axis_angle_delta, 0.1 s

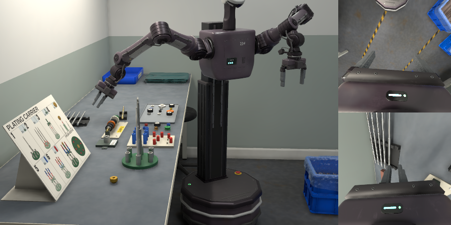R -46 -768 97, -6 -61 -79, 17 78 -61, 18. L 506 77 231, 0 0 -100, 0 100 0, 110. Base. Camera 2021 -1296 659, -87 40 -28, 42 91 -1

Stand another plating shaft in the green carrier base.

right position: -4.4 -1.7 -1.2; rotation: 0.35 -0.72 -0.60 7.1
left position: 0.0 0.0 0.0; rotation: -0.37 -0.92 0.15 0.1
base: 0.0 0.0 0.0
